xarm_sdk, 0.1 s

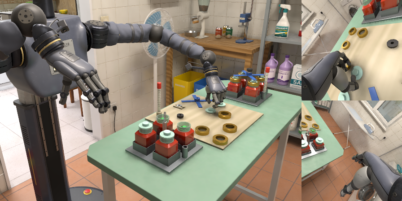R 490 -225 287, 1 0 -100, 94 34 0, 96, tips 15 -12 123, 21 106 124, 4 106 125, -13 107 122, -28 104 102. L 539 453 38, 0 0 -100, -76 64 0, 20, tips 17 -23 106, 17 -71 108, 6 -43 74, -10 -40 66, -21 -39 60. Base. Camera 990 -634 557, -54 74 -39, 81 59 -1
right.set_servo_cartesian([489.7, -224.7, 287.0, 179.7, 0.2, 109.8])
right.set_gripper_position(850)
right.move_thumb(14.9, -12.0, 123.1)
right.move_index(21.1, 105.6, 124.2)
right.move_middle(3.9, 106.3, 125.3)
right.move_ring(-12.5, 106.7, 121.6)
right.move_little(-28.2, 104.4, 102.2)
left.set_servo_cartesian([539.0, 453.2, 37.7, -179.8, 0.0, -130.1])
left.set_gripper_position(175)
left.move_thumb(17.2, -22.6, 106.1)
left.move_index(16.8, -71.3, 107.7)
left.move_middle(6.1, -43.5, 74.0)
left.move_ring(-10.2, -40.0, 66.0)
left.move_little(-21.2, -38.7, 59.9)
base.move(0.0, 0.0, 0.0)

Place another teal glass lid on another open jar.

right.set_servo_cartesian([489.7, -225.0, 286.9, 179.7, 0.2, 109.8])
left.set_servo_cartesian([537.7, 453.1, 32.5, -179.8, 0.0, -130.1])
left.move_thumb(16.8, -23.0, 106.8)
left.move_index(16.6, -70.9, 107.6)
left.move_middle(6.1, -43.5, 73.4)
left.move_ring(-10.3, -40.0, 65.8)
left.move_little(-20.8, -38.6, 59.9)
